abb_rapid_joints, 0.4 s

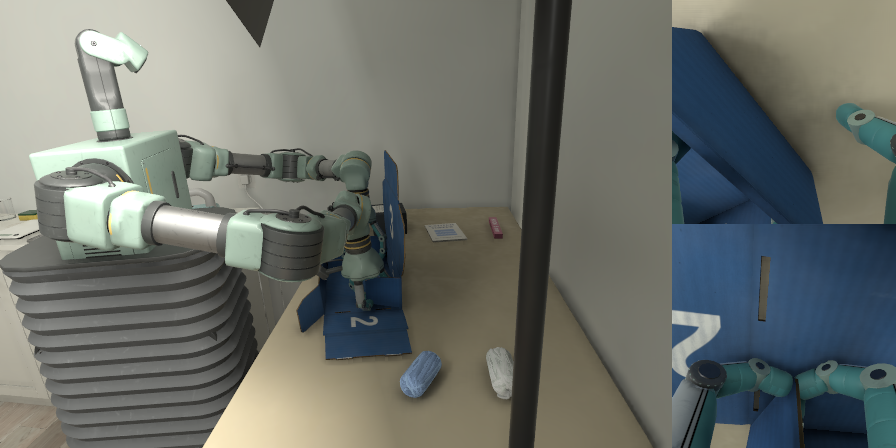R joints 78 16 -93 90 102 -99 39, 521 -28 777, 12 1 -99, 38 92 5, 4, tips 0 -1 127, 6 13 127, -8 13 126. L joints 71 40 -73 95 -142 115 101, 523 219 815, 2 -2 -100, 7 100 -2, 99, tips 0 56 147, 45 -37 146, -48 -32 147. Torso joints 295. Base. Camera 478 -876 1273, -2 95 -32, 100 -1 -9
T_ROB_R: MoveAbsJ [78.5,15.8,-92.8,90.2,102.2,-98.6,38.7], vmax, fine, tool0;
T_ROB_R: g_MoveTo 3.9;
T_ROB_R: Set_thumb [0.0,-1.2,126.7];
T_ROB_R: Set_index [5.7,12.5,126.5];
T_ROB_R: Set_middle [-7.7,12.8,126.0];
T_ROB_L: MoveAbsJ [71.2,39.9,-73.3,95.2,-142.0,114.8,100.7], vmax, fine, tool0;
T_ROB_L: g_MoveTo 98.7;
T_ROB_L: Set_thumb [0.0,55.8,146.7];
T_ROB_L: Set_index [45.4,-37.4,146.2];
T_ROB_L: Set_middle [-47.7,-31.9,146.8];
Set_torso [294.8];
Set_base [0.0,0.0,0.0];

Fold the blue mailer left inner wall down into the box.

T_ROB_R: MoveAbsJ [77.3,16.2,-93.4,89.4,100.9,-98.4,38.2], vmax, fine, tool0;
T_ROB_R: g_MoveTo 0.0;
T_ROB_R: Set_thumb [0.0,6.5,122.9];
T_ROB_R: Set_index [-0.1,-0.2,120.6];
T_ROB_R: Set_middle [-2.9,2.1,121.2];
T_ROB_L: MoveAbsJ [71.2,40.6,-74.2,95.2,-142.8,114.8,99.8], vmax, fine, tool0;
T_ROB_L: g_MoveTo 76.8;
T_ROB_L: Set_index [48.0,-1.2,144.0];
T_ROB_L: Set_middle [-45.1,-13.6,146.0];
